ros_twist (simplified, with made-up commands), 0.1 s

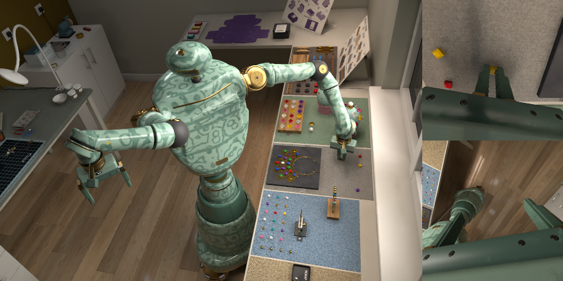R 362 -448 584, 0 0 -100, 0 -100 0, 110. L 262 578 18, 0 0 -100, -81 -58 0, 12. Base. Camera 1184 -343 1397, -70 21 -68, 43 89 -16

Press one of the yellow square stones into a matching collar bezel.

right_twist: {linear: {x: 0.000, y: 0.000, z: 0.000}, angular: {x: 0.00, y: 0.00, z: 0.00}}
right_gripper: {position: 0.110}
left_twist: {linear: {x: -0.002, y: -0.043, z: 0.059}, angular: {x: 0.00, y: 0.00, z: 0.00}}
left_gripper: {position: 0.000}
cmd_vel: {linear: {x: 0.000, y: 0.000}, angular: {z: 0.00}}
